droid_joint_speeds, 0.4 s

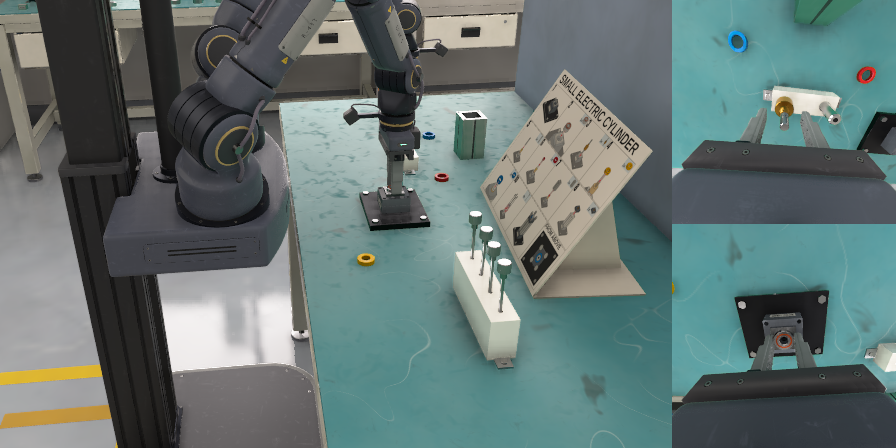R joints -33 49 -4 107 -24 37 51, 390 3 62, 0 0 -100, -2 100 0, 28. L joints 10 32 0 101 -28 47 11, 460 293 100, -1 0 -100, 3 -100 0, 49. Torso joints 528. Base. Camera 136 -1270 680, 9 87 -48, 99 -11 -1

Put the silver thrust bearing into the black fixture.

[0.00, 0.00, 0.00, 0.00, 0.00, 0.01, 0.00, 0.62, 0.04, 0.17, -0.05, 0.03, -0.06, -0.24, 0.03, 0.92, 0.000, 0.000, 0.000, 0.000]
